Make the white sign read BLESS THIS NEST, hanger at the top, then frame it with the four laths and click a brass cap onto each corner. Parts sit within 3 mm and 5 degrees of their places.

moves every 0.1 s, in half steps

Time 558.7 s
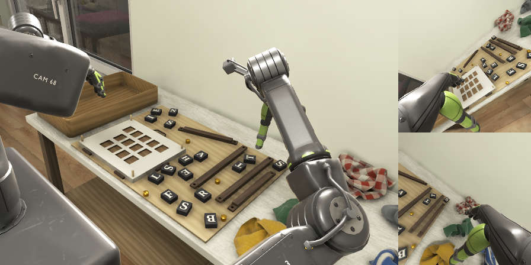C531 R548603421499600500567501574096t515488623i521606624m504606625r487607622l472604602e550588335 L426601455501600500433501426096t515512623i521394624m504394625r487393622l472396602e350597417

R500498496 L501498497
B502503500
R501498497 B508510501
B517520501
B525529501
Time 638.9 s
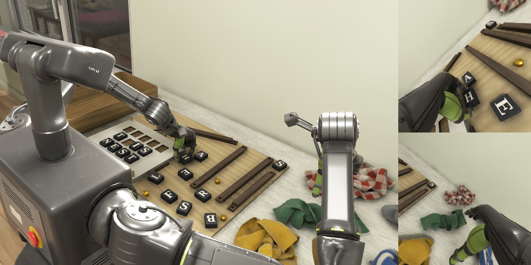C531 R582625408499600500566501576096t515488623i521606624m504606625r487607622l472604602e553619327 L495669493500600500427500432023t515480624i516427625m506456571r490460563l479461557e407598501

L494446501i501514497m500500497r500500497e490472494
L475448508501498502500m500500497r500500497e471474496
L451458519500498504500m500500497r500500497l500500498e453478498
L425476529500496509500
L406490536500494509500m500500497r500499497l500500498
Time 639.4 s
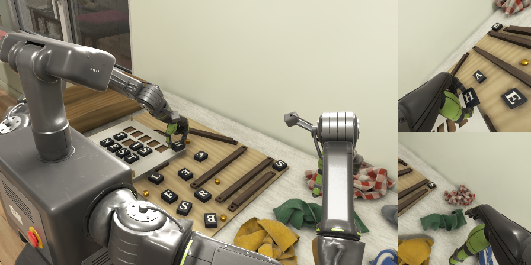C531 R582625408499600500566501576096t515488623i521606624m504606625r487607622l472604602e553619327 L485658496497600500428498431023t515480624i515427625m506456567r490460559l479460554e396592500

L396498538503494510500
L395498539503494510500m500500497l500499498e406510489
L396498538501494511500e408512484
L398500538501496511500m500499498r499499499e413520480
L399502539502496513500e414526477
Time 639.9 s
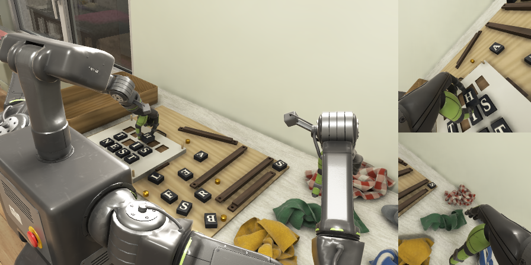C531 R582625408499600500566501576096t515488623i521606624m504606625r487607622l472604602e553619327 L457658507488599501432493427023t515480624i515427625m506456563r490459557l478459551e370596497

L403508538501494511500e423528473
L426518526500494509500r500498499l500499500e441530479
L452526516e467526487
L477524509
L495516503501500502500
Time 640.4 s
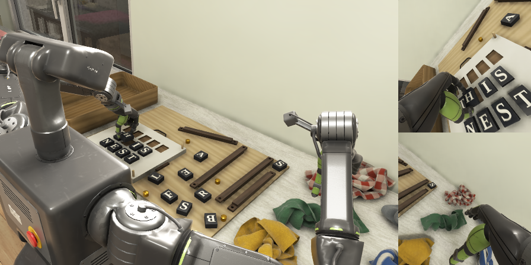C531 R581625408499600500566500576096t515488623i521606624m504606625r487607622l472604602e553619327 L439664513482598501435489425024t515480624i515427625m506455563r490457556l478458551e356603492

L500508500
hold
hold
hold
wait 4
L501504497499498498500
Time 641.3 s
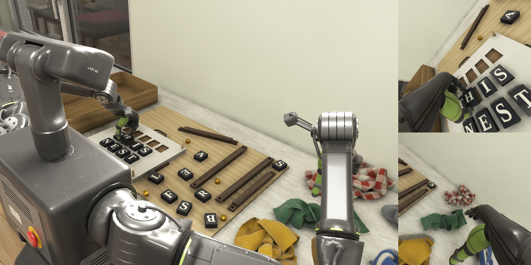C531 R582625408499600500566501576096t515488623i521606624m504606625r487607622l472604602e553619327 L440665514481598501435489424024t515480624i515427625m506455563r490457556l478458551e357603492

L503508496498498496500
L508506498498498496500
L511504499
L504504500498500487500
L496504500498500477500t501489498i501510498
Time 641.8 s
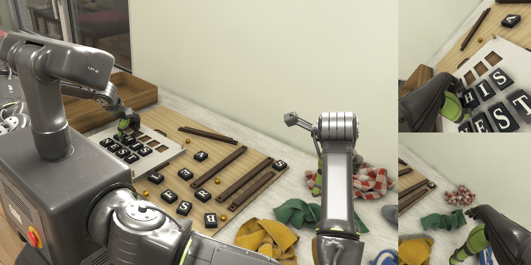C531 R582625408499600500566501576096t515488623i521606624m504606625r487607622l472604602e553619327 L441667514489599499436492424024t514481624i515428625m506455563r490457556l478458551e356604493

L490506498499500474500t501496500i500503500
L490506498500500478500t501500500i500498500
L495504498500500487500t501503500i500496500
L497500499t501503500
Li500498500
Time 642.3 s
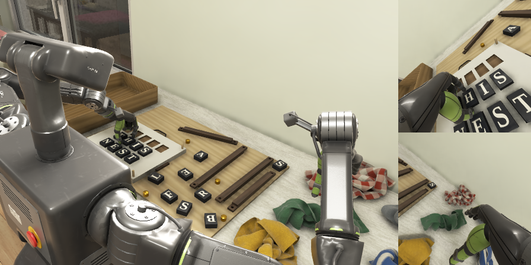C531 R582625408499600500566501575096t515488623i521606624m504606625r487607622l472604602e553619327 L440668513502600499435500424029t515483624i515424625m506455563r490457556l478458551e348610488

Li500498500m500501504r500501502l500501501
Lm500502507r500502506l501502505
L499488498m500501509r500502504l500501503
L501476497r500503504l501502505
L506466490m500499504r500502504l500501504
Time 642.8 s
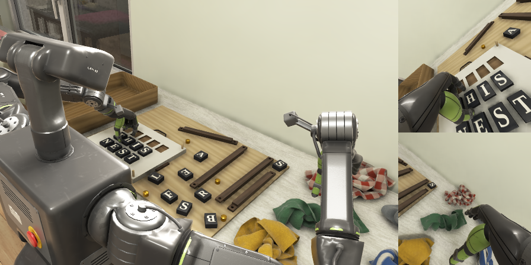C531 R582625408499600500566501576096t515488623i521606624m504606625r487607622l472604602e553619327 L441665513502600499435500424030t515484624i515422625m506457572r490460561l478460556e348610487

L515460475500498500500t500499500i500501500m500500503r500501505l501501504
L534472446500494500500t500494500i500505500m500500501r500499503
L552490419501492502500t500499500i500501500m500500501r500499502
L560498407501492502500l500500501
L562498406501492502500e611452542
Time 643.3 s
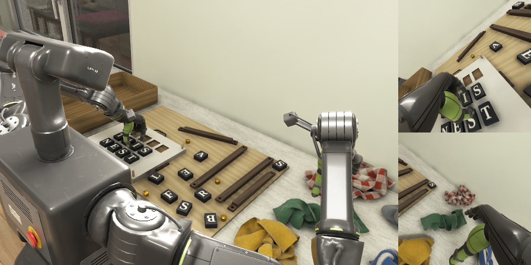C531 R582625408499600500566501576096t515488623i521606624m504606625r487607622l472604602e553619327 L453661495501600500440500420027t515482624i515424625m506457574r490460566l479461560e361602495

L560500407500492500500e625448533
L560498407500492500500
L559498405500492500500
L558502408500492500500
L548510424500494500500
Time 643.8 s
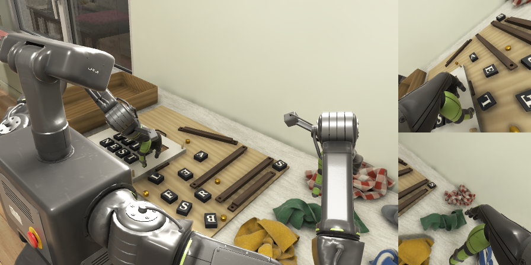C531 R582625408499600500566501576096t515488623i521606624m504606625r487607622l472604602e553619327 L469661470500600500446500416028t515483624i515423625m506457574r490460566l479461560e399592500

L534516446500496500500e596494487
L516518473
L501516493
L496508500
hold
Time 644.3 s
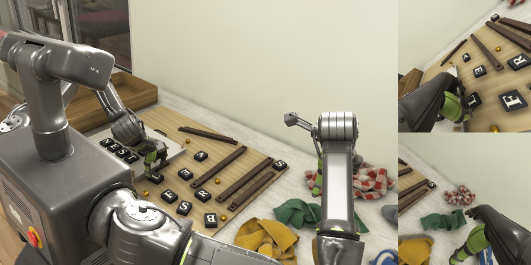C531 R582625408499600500566501576096t515488623i521606624m504606625r487607622l472604602e553619327 L473665464500600500447500415028t515483624i515423625m506457574r490460566l479461560e413592498

hold
hold
L498506501
L498516501
L497524499497500499500
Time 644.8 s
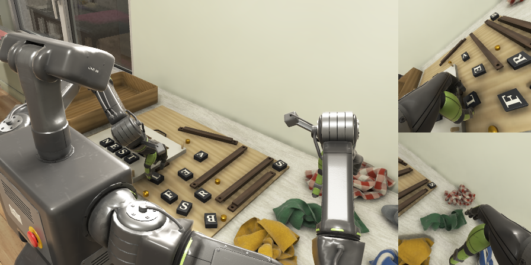C531 R582625408499600500566501576096t515488623i521606624m504606625r487607622l472604602e553619327 L473668464500600500447500415028t515483624i515423625m506457574r490460566l479461560e413593499

L497526499t500494500i500506500
L496520500t500498500i500501500
L498510501t500493499i500506499m500500499r500500499l500500499
Lt500496500i500505500m500500501r500500501l501500500
L497500499t500496500i500504500
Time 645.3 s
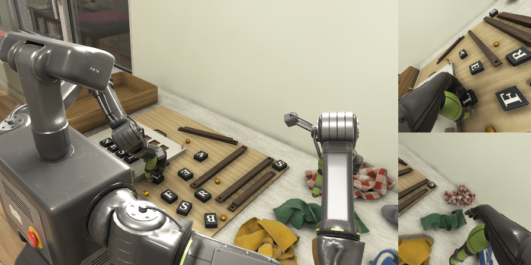C531 R582625408499600500566501576096t515488623i521606624m504606625r487607622l472604602e553619327 L473672465500600499447500415019t515477624i515430625m506457574r490460566l479461560e414597499

Lt500497500i500503500m500500501r500500501
Lt500496500i500499500
Lt500498500i500502500
Lt500494499i501508499m500500498r500500498l500500498
Lt501489497i502514497m500500497r500500497l500500497
L496498502t501487497i502514497m500500497
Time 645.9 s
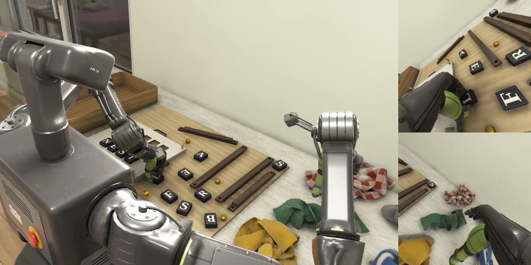C531 R582625408499600500566501576096t515488623i521606624m504606625r487607622l472604602e553619327 L473672464500600499447500415016t515475624i516431625m506457572r490460564l479461558e414597499

Lt501486496i502515496m500500497r500500497l501500497
Lm500500497r500500497
Lm500500497l500500498
Lm500500497r500500497l500500498
L497492499
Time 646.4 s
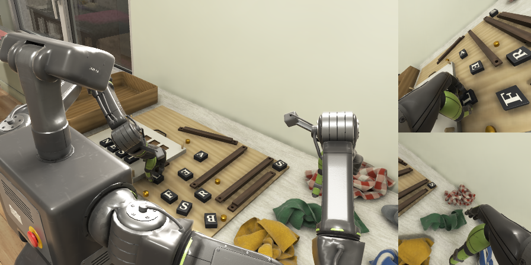C531 R582625408499600500566501576096t515488623i521606624m504606625r487607622l472604602e553619327 L473672465500600499447500415015t515474624i516431625m507457568r491460560l479461554e414597499

L497484499m500500497r500500497l500499498
L495468504500502500500
L493452512501508502500m500500497r499499498l500499498e462464498
L490452525501520502500
L482466537499530503500
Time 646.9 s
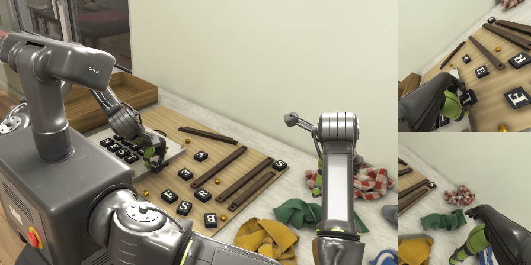C531 R582625408499600500566501576096t515488623i521606624m504606625r487607622l472604602e553619327 L471662468499600500438499421015t515474624i516431625m507457564r490459557l479459552e405591499

L479482548499536503500m500499499r500499499l500499499
L478492551499538503500
L479498548500540504500
L480498547502540504500m500499499r500498499
L480498547502538504500
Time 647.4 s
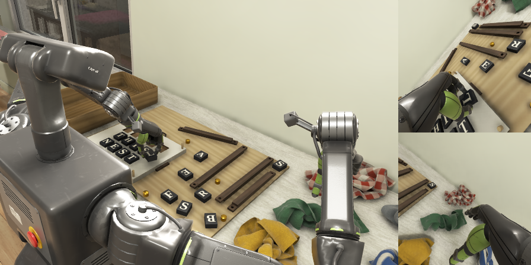C531 R582625408499600500566501576096t515488623i521606624m504606625r487607622l472604602e553619327 L466661482496600501414497448016t515474624i516431625m506455563r490458556l478458551e379596499

L479498548502538504500
L479500548502540504500e447510486
L479500548502540504500
L479498548502538504500
L479498548503538505500
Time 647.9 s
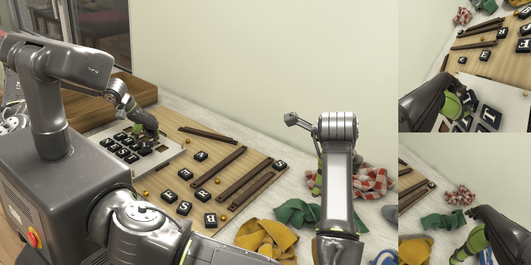C531 R582625408499600500566501576096t515488623i521606624m504606625r487607622l472604602e553619327 L460661495493600504402494482016t515474624i516431625m506455562r490457556l478458551e366599496

L479498548504540505500
L479498548504540503500
L478500546504540503500
L480498545504540503500
L479498548504540503500
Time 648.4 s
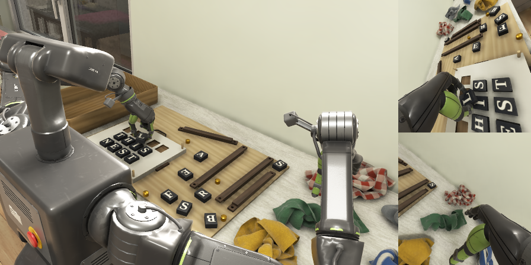C531 R582625408499600500566501576096t515488623i521606624m504606625r487607622l472604602e553619327 L455661509493599510402491518016t515474624i516431625m506455562r490457556l478458551e362603495

L479498548504540503500t502486497
L480498545506540504500
L480498545506538504500
L478498546504538503500e522498509
L479498548505540502500e521494508
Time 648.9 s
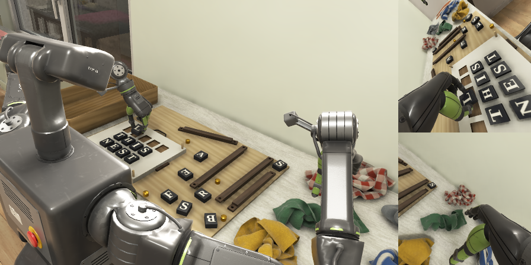C531 R582625408499600500566501576096t515488623i521606624m504606625r487607622l472604602e553619327 L449661522495599516415487551016t516474624i516431625m506455562r490457556l478458551e366604497

L481504540505534502500
L487514528503524501500
L493516517503514501500
L494516505
L497510499500502500500
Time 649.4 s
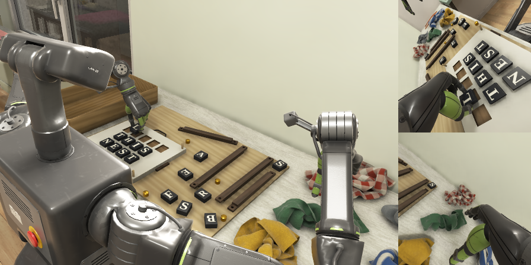C531 R582625408499600500566501576096t515488623i521606624m504606625r487607622l472604602e553619327 L447664528497598519425485564016t516474624i516431625m506455562r490457556l478458551e370605499

hold
L499500498
hold
hold
L499504498499502498500
L499510498498502496500
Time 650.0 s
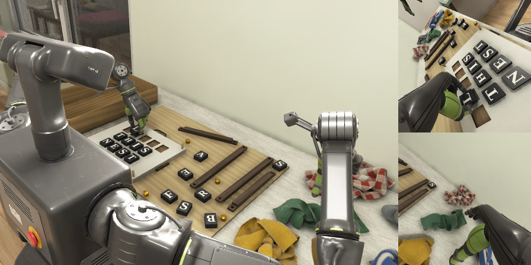C531 R582625408499600500566501576096t515488623i521606624m504606625r487607622l472604602e553619327 L447666528498598518425486565016t516474624i516431625m506455562r490457556l478458551e370606499

L500508491
L500504487499500498500
L499502494489500496500
L497502504478500495500t501490498i501511498
L498504505476502496500t500496499i500503499
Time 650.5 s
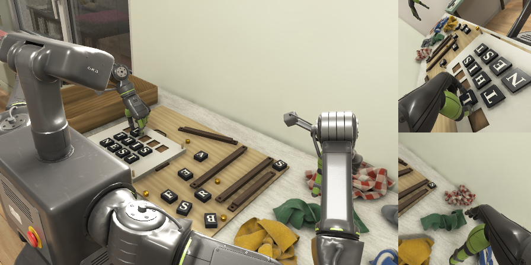C531 R582625408499600500566501576096t515488623i521606624m504606625r487607622l472604602e553619327 L447668527501600508425496566017t516475624i515432625m506455562r490457556l478458551e371608499

L499506507479500497500t500501500i500498500
L498502505488500497500t500503500i500496500
L498498501
hold
hold
